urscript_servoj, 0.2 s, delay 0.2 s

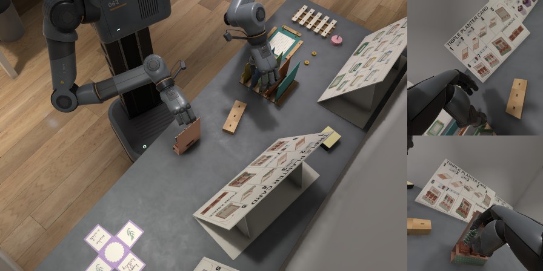R joints 20 30 -61 123 -30 -82 81, 501 -12 95, 48 9 -87, 87 -12 47, 2, tips 17 36 121, 25 66 125, 6 44 75, -13 41 67. L joints 48 98 -54 138 57 -58 67, 517 255 170, 0 1 -100, -100 2 0, 53, tips 17 -12 123, 27 -82 125, 6 -82 125, -16 -81 121. Torso joints 656. Camera 1075 -305 1195, -40 24 -88, 52 85 0
servoj([0.3506, 0.5196, -1.0662, 2.1533, -0.5288, -1.4356, 1.4112]) # right
rq_move(248) # right
set_thumb([0.017, 0.036, 0.121]) # right
set_index([0.025, 0.066, 0.125]) # right
set_middle([0.006, 0.044, 0.075]) # right
set_ring([-0.013, 0.041, 0.067]) # right
servoj([0.8399, 1.7158, -0.9444, 2.4140, 0.9894, -1.0093, 1.1720]) # left
rq_move(114) # left
set_thumb([0.017, -0.012, 0.123]) # left
set_index([0.027, -0.082, 0.125]) # left
set_middle([0.006, -0.082, 0.125]) # left
set_ring([-0.016, -0.081, 0.121]) # left
set_torso([0.656])

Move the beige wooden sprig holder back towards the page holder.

servoj([0.3285, 0.5894, -1.0360, 2.3080, -0.4966, -1.5032, 1.3630]) # right
rq_move(239) # right
set_thumb([0.017, 0.033, 0.122]) # right
set_index([0.025, 0.065, 0.126]) # right
servoj([0.8363, 1.5274, -1.0045, 2.4096, 0.7941, -1.2485, 1.4483]) # left
rq_move(113) # left
set_index([0.026, -0.082, 0.125]) # left
set_ring([-0.015, -0.082, 0.121]) # left
